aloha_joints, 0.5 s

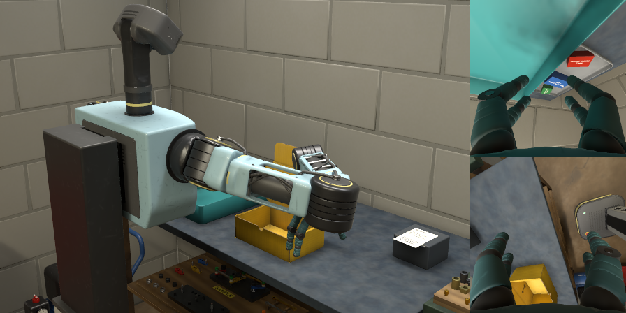R joints 63 79 -71 135 73 -84 -107, 375 -276 1026, 15 -2 -99, -95 29 -15, 112, tips 19 -67 131, 19 67 131, -19 66 131, -19 -66 131. L joints 60 66 -71 70 59 -50 -48, 595 545 979, 48 28 -83, -49 87 0, 56, tips 19 36 131, 19 -36 131, -19 -36 131, -19 36 131. Torso joints 799. Base. Camera -655 -1152 1669, 63 72 -30, 75 -66 -1
[1.046, 1.160, -1.240, 1.228, 1.037, -0.881, -0.832, 0.50, 0.019, 0.036, 0.131, 0.019, -0.036, 0.131, -0.019, -0.036, 0.131, -0.019, 0.036, 0.131, 1.093, 1.376, -1.234, 2.352, 1.278, -1.473, -1.872, 1.00, 0.019, -0.067, 0.131, 0.019, 0.067, 0.131, -0.019, 0.066, 0.131, -0.019, -0.066, 0.131, 0.799, 0.000, 0.000, 0.000]

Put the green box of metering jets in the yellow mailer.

[1.047, 1.158, -1.239, 1.225, 1.039, -0.881, -0.834, 0.50, 0.019, 0.036, 0.131, 0.019, -0.036, 0.131, -0.019, -0.036, 0.131, -0.019, 0.036, 0.132, 1.093, 1.372, -1.235, 2.349, 1.278, -1.475, -1.872, 1.00, 0.019, -0.066, 0.131, 0.019, 0.066, 0.130, -0.019, 0.066, 0.131, -0.019, -0.066, 0.131, 0.799, 0.030, 0.104, -0.089]
